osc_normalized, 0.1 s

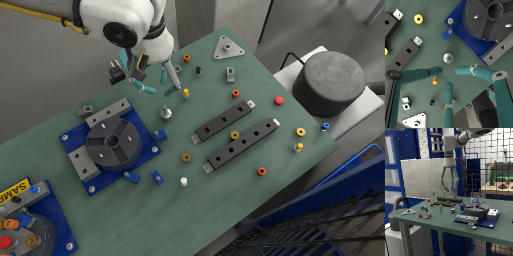R 557 -106 162, -1 0 -100, -94 -33 1, 26, tips 0 -20 200, 17 10 200, -17 10 200. Base. Camera 918 -209 742, -36 19 -91, 48 88 -1

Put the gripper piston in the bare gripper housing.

[0.004, 0.002, -0.093, 0.000, 0.000, 0.000, 0.70, 0.000, 0.000, 0.000, 0.000, 0.000, 0.000, 0.000, 0.000, 0.000, 0.000, 0.000, 0.000]
